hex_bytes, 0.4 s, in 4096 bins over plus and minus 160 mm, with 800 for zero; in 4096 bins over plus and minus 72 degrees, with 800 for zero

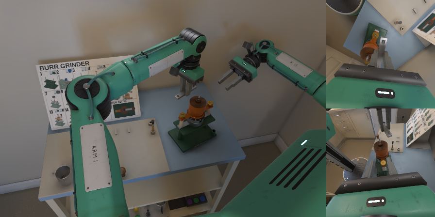R 266 580 718, -76 48 -45, -51 -1 86, 36. L 101 572 660, 0 100 0, -67 -1 74, 17. Base. Camera 841, 2 71 70, 100 -3 0

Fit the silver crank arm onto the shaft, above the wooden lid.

7F97F87FC800800800ACB4915ED7757FF7F991DFF2800800800
